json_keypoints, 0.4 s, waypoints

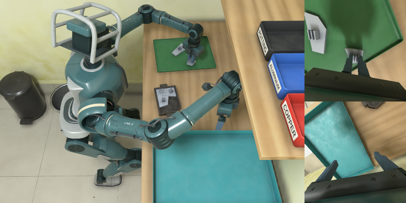R 531 -269 259, 0 0 -100, 35 94 0, 110. L 529 238 38, 0 -1 -100, 64 -77 1, 16. Base. Camera 210 -811 1183, 5 56 -82, 100 -9 0
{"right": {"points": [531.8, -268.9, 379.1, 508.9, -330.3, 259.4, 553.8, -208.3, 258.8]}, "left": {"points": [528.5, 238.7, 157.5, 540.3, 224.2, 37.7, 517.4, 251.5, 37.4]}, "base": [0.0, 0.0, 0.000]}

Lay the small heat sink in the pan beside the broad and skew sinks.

{"right": {"points": [531.8, -269.2, 379.3, 509.0, -330.6, 259.6, 553.9, -208.6, 259.0]}, "left": {"points": [513.0, 208.5, 210.0, 520.9, 202.4, 90.0, 504.6, 213.9, 90.0]}, "base": [-0.1, 0.0, 0.000]}
